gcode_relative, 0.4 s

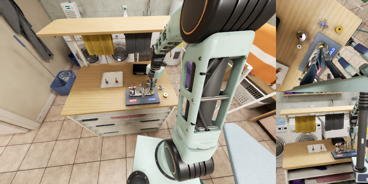R 462 108 109, 0 0 -100, -51 -86 0, 6. Camera -5 146 645, 60 9 -80, 15 -99 0

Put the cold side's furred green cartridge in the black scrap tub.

G91 G1 X0.2 Y-0.1 Z19.3 A0.0 B0.0 C0.0 S0.0
